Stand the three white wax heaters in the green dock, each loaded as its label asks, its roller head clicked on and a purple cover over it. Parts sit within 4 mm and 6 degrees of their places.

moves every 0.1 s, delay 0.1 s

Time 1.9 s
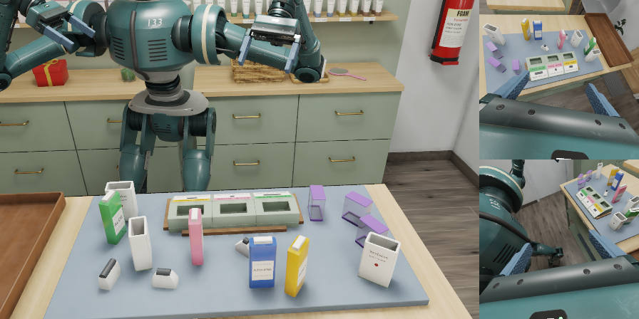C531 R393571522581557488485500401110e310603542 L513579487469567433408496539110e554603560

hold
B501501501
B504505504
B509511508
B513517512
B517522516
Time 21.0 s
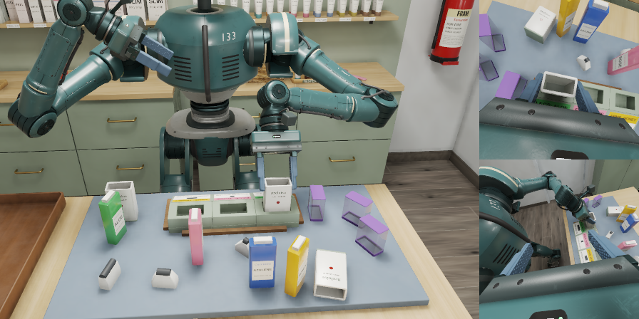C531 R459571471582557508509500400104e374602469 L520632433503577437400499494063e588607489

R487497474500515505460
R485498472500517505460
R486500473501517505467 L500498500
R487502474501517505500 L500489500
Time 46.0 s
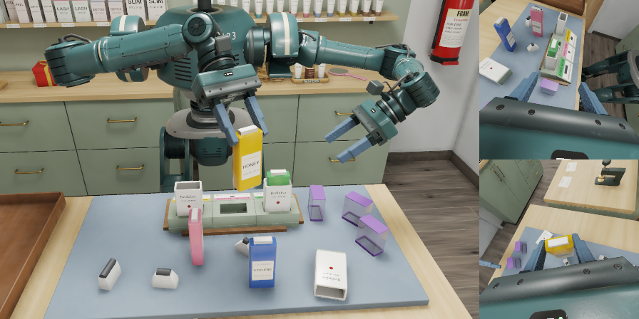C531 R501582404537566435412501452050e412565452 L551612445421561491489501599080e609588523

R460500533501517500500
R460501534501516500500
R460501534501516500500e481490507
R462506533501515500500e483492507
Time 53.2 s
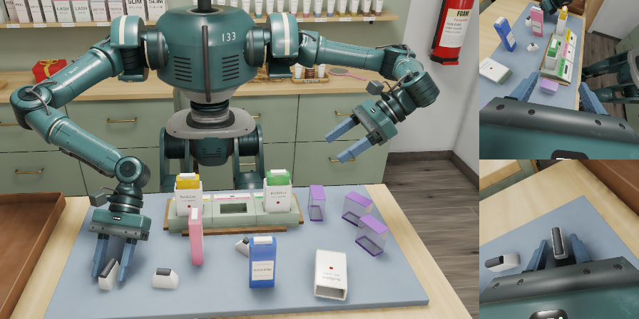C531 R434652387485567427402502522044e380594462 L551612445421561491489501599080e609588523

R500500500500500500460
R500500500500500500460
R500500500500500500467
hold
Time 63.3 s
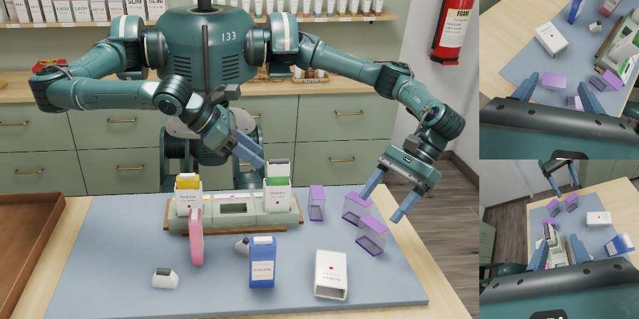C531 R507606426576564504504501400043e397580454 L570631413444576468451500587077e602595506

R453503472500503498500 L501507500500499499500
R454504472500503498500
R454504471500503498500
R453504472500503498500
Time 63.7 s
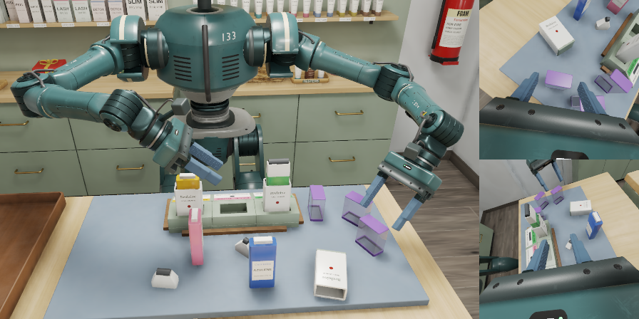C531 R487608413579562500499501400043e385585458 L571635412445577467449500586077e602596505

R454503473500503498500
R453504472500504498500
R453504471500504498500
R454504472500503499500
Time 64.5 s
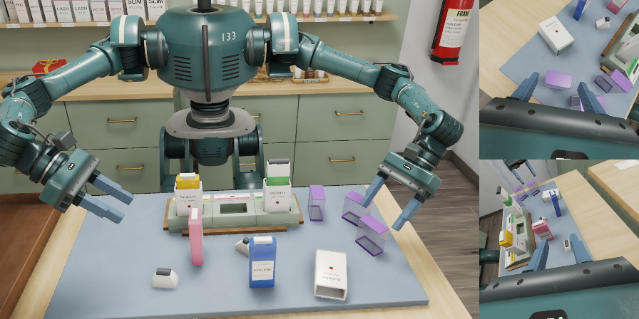C531 R447610389582557493491501400043e377589463 L571635412445577467449500586077e602596505

R491501494
hold
hold
hold
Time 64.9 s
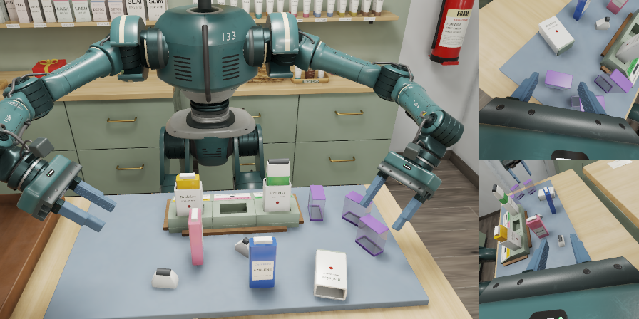C531 R442611386582556492490501401043e379589462 L571635412445577467449500586077e602596505

hold
L496504498
L492509496
L492513496
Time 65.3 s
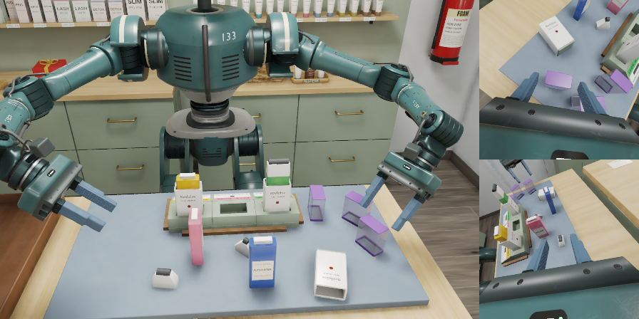C531 R442610386582556492490501401043e379589462 L570635412445577467449500586077e602596505

L494515496
L497513498
L499509499
L500505500
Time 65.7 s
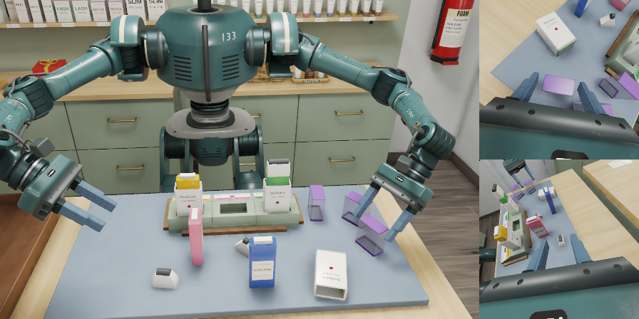C531 R442611386582557492490501401043e379589462 L567641411445577468449500586077e600599504

hold
hold
hold
L500500500500500500478
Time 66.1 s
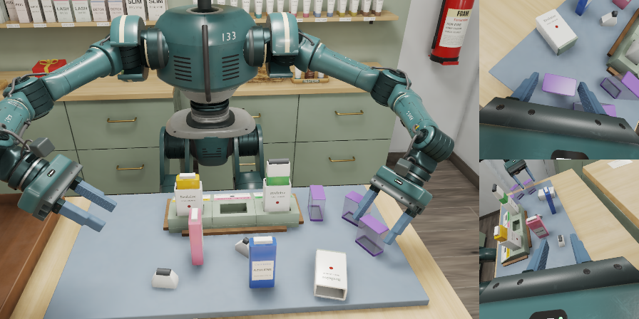C531 R442610386582557492490501401043e379589462 L567642410445577467449500586077e600599504

hold
hold
hold
hold
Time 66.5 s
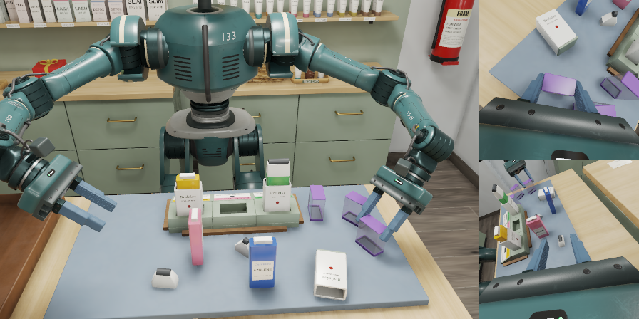C531 R442611386582557492490501401043e379589462 L567642410445577467449500586056e600599504

hold
L499494500500499500500
L497483501500497500500
L494469503500492500500
L489459504500488500500
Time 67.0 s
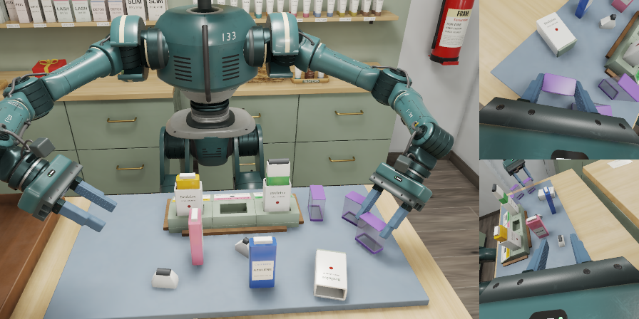C531 R442611386582557492490501401043e379589462 L567639411446577466447500585056e601598504

L487454504500485500500
L487454504500483500500
L487455505500482500500
L486456506500481500500
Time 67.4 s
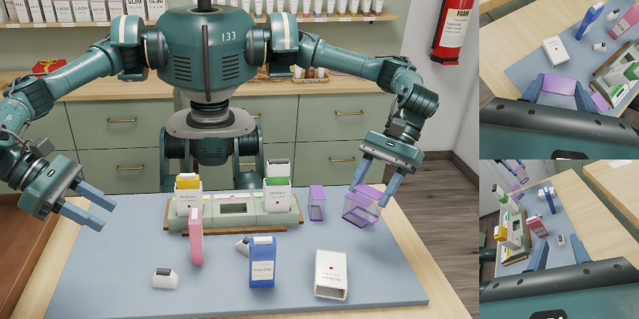C531 R442611386582556492490501401043e379589462 L561620413455577455430500572056e604591509

L484460507500481500500
L481463508500482501500
L476468510500482501500
L472473513500482500500e495488486
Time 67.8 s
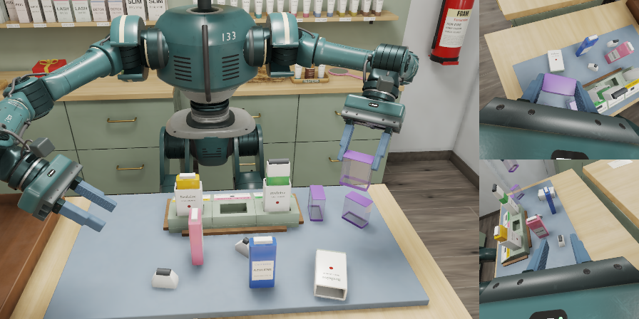C531 R442611386582556492490501401043e379589462 L554602416469577445413500549056e605586508

L468481515501482500500
L464488517501482501500
L461494518500482501500
L458498520500481501500
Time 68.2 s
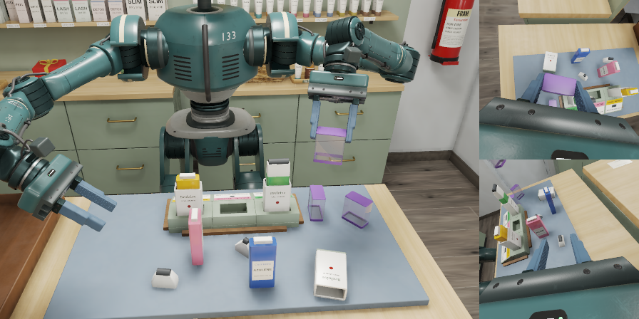C531 R442610386582557492490501401043e379589462 L540593423485577439403500524056e601582500

L459501520500483500500
L463503518500486500500
L474506513500490501500
L487511507501494501500
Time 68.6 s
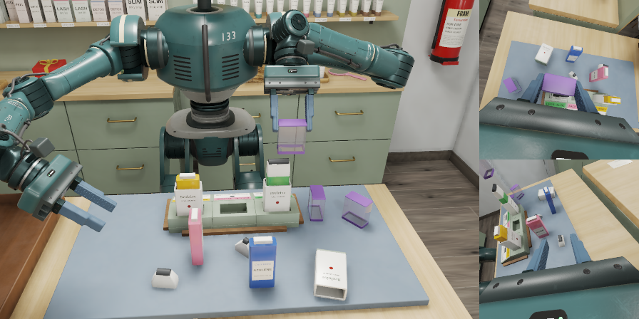C531 R442611386582557492490501401043e379589462 L523593431500577436400500499056e590579484

L497512502
hold
L500501500500500500500
hold
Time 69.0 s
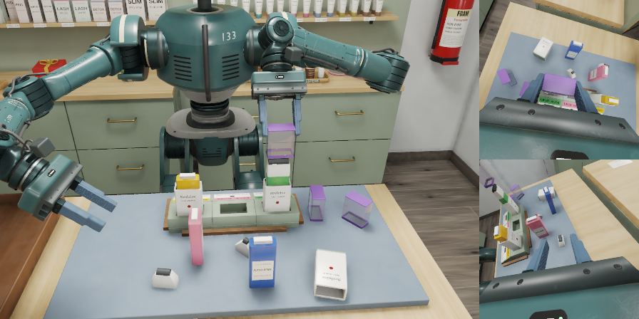C531 R442611386582557492490501401043e379589462 L520597433503578437400499494056e587581481

hold
L500504500
L499507500499500500500
L500510500
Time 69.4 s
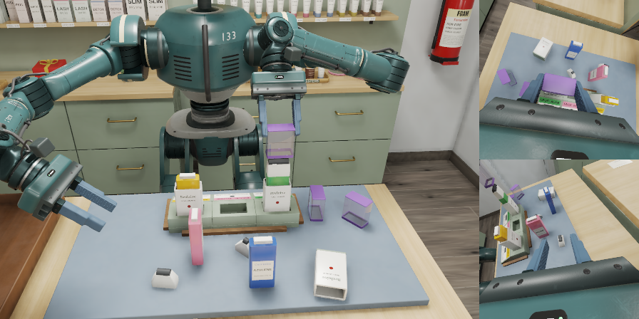C531 R442611386582557492490501401043e379589462 L520598433503578437400499494056e587581481

L500511500
L500512500
L500512500
L500511500
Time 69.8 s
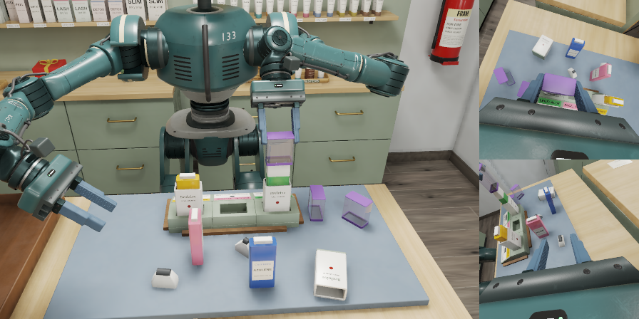C531 R442611386582557492490501401043e379589462 L520602433503577436400499494056e588583482

L500511500
L500512501
L500513500e503503503
L500514500
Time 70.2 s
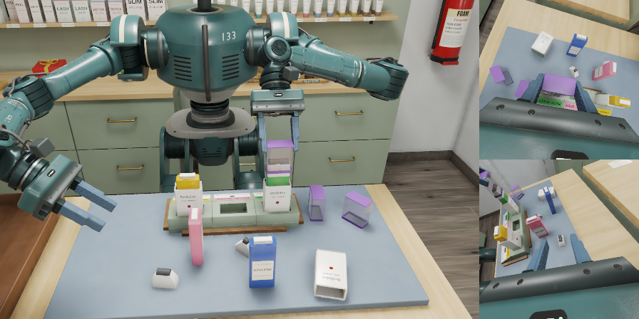C531 R442611386582557492490501401043e379589462 L519607433503577436400499494056e588586483

L500513500
L500512500
L500509500
L500506500
